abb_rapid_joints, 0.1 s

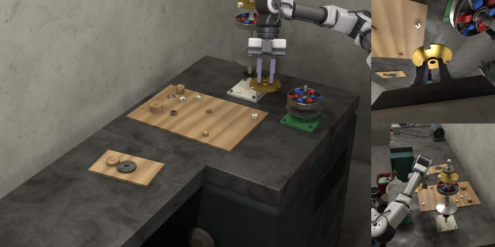R joints 87 87 -68 120 -58 94 128, 588 -95 1025, 0 47 -88, -100 -2 0, 25. Torso joints 618. Base. Camera 533 1509 1856, 16 -84 -52, -99 -17 -3
MoveAbsJ [87.2,87.3,-68.3,120.1,-58.2,93.6,127.9], vmax, fine, tool0;
g_MoveTo 25.3;
Set_torso [617.7];
Set_base [0.0,0.0,0.0];

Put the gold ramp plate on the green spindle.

MoveAbsJ [87.5,87.3,-67.9,120.4,-58.0,93.7,127.8], vmax, fine, tool0;
g_MoveTo 19.4;
Set_base [-5.7,-0.5,0.0];
